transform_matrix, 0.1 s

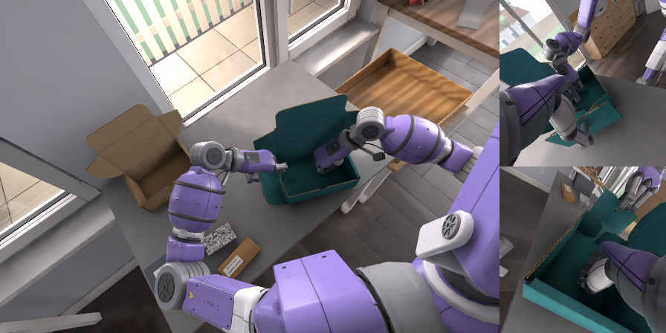R 441 -2 15, 0 -5 -100, 2 100 -5, 0, tips 15 43 122, 18 53 123, 7 45 63, -10 43 56. L 433 191 107, 0 -15 -99, 2 99 -15, 32, tips 16 -14 108, 16 -79 108, 6 -44 74, -10 -41 66. Base. Camera 129 220 795, 46 2 -89, -23 -96 -14
right matrix: -1.000 0.024 -0.001 0.441 0.024 0.999 -0.049 -0.002 0.000 -0.049 -0.999 0.015; gripper: 0.000; thumb: 0.015 0.043 0.122; index: 0.018 0.053 0.123; middle: 0.007 0.045 0.063; ring: -0.010 0.043 0.056
left matrix: -1.000 0.018 -0.003 0.433 0.018 0.989 -0.149 0.191 0.001 -0.149 -0.989 0.107; gripper: 0.032; thumb: 0.016 -0.014 0.108; index: 0.016 -0.079 0.108; middle: 0.006 -0.044 0.074; ring: -0.010 -0.041 0.066
base: 0.000 0.000 0.000

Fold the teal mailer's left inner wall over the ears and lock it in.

right matrix: -1.000 0.023 -0.006 0.440 0.023 0.998 -0.054 -0.004 0.005 -0.054 -0.999 0.002; thumb: 0.017 0.055 0.118; index: 0.018 0.044 0.120
left matrix: -1.000 0.018 -0.005 0.433 0.018 0.988 -0.153 0.155 0.002 -0.153 -0.988 0.123; gripper: 0.031; thumb: 0.015 -0.015 0.108; middle: 0.007 -0.044 0.074
